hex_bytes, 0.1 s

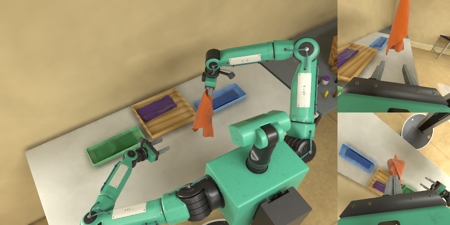R 179 1112 1058, 2 100 0, -24 1 -97, 2. L -57 1351 911, 77 28 58, 60 1 -80, 51. Base. Camera 1566, -2 77 64, 100 2 0

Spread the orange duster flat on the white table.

7F18087FF7FF8078D0FFF81980A80C8228127F0899800800800
